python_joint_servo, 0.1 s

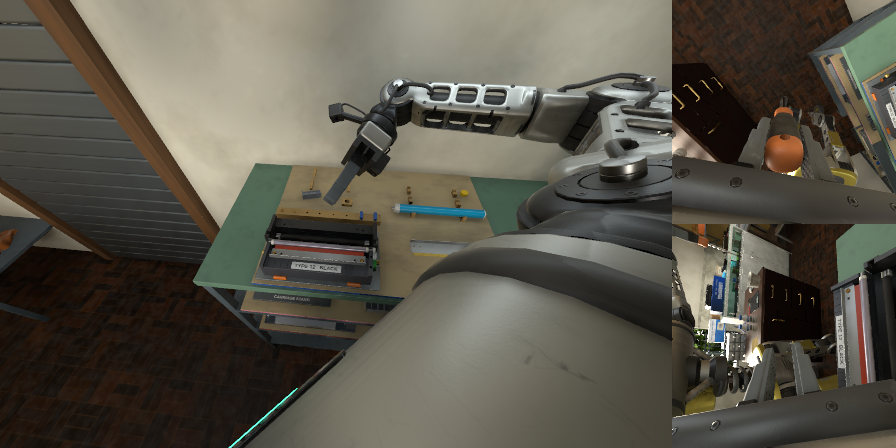R joints 50 81 -58 111 -35 73 152, 327 -213 227, -19 87 -46, 58 -27 -77, 20. L joints 122 61 -87 116 -62 110 -120, 336 250 370, 0 0 -100, 1 -100 0, 33. Torso joints 474. Base. Head -38 51. Camera 100 -46 501, 50 -38 -78, -61 -79 0
right.servo_j([0.868, 1.408, -1.018, 1.930, -0.615, 1.279, 2.649])
right.gripper.move(0.020)
left.servo_j([2.123, 1.066, -1.527, 2.022, -1.078, 1.917, -2.088])
left.gripper.move(0.033)
torso.move(0.474)
base.move(0.000, 0.000, 0.000)
head.move(-0.656, 0.894)

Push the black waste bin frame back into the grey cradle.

right.servo_j([0.868, 1.410, -1.018, 1.932, -0.614, 1.277, 2.649])
left.servo_j([2.125, 1.067, -1.525, 2.021, -1.075, 1.920, -2.088])
left.gripper.move(0.000)
base.move(0.000, 0.000, 0.112)
